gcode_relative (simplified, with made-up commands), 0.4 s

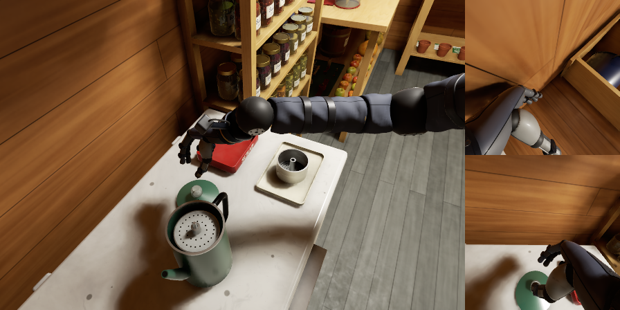R 654 -153 140, 21 43 -88, 91 -41 2, 40, tips 15 19 124, 24 74 125, 7 74 125, -10 40 65, -21 39 59. L 455 344 410, 76 -63 12, -59 -76 -26, 96, tips 15 12 123, 21 -106 124, 4 -106 125, -13 -107 122, -28 -104 102. Camera 335 173 649, 36 -58 -74, -88 -47 -6

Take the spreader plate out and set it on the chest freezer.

T1 G91 G1 X-27.8 Y36.4 Z57.2 A-5.2 B0.4 C6.5 S39.9
T1 M100 (ring) 0.0 -0.1 1.0
